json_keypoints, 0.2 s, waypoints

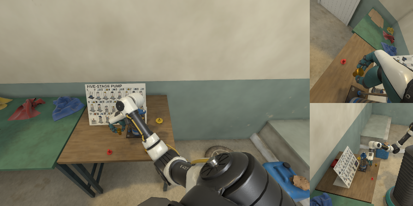R 523 -209 170, 0 0 -100, 65 76 0, 19, tips 14 30 124, 24 64 126, 5 64 124, -10 42 56, -22 42 51. Base. Head -42 41. Camera 56 -60 756, 57 -50 -65, -67 -75 0
{"arm": {"points": [523.1, -209.4, 290.1, 510.8, -224.1, 170.0, 536.0, -194.5, 170.1], "thumb": [14.1, 29.9, 124.1], "index": [24.3, 63.5, 125.6], "middle": [5.4, 64.1, 124.5], "ring": [-10.3, 42.2, 56.2], "little": [-22.0, 42.1, 50.7]}, "base": [0.0, 0.0, 0.000], "head": [-0.728, 0.709]}

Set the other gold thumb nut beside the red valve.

{"arm": {"points": [503.8, -184.8, 239.3, 494.6, -192.4, 119.3, 513.3, -177.0, 119.3], "thumb": [17.1, 45.9, 119.1], "index": [22.5, 55.0, 123.0], "middle": [5.9, 58.2, 122.4], "ring": [-10.4, 43.2, 55.2], "little": [-21.5, 41.7, 51.0]}, "base": [0.0, -0.2, 0.000]}
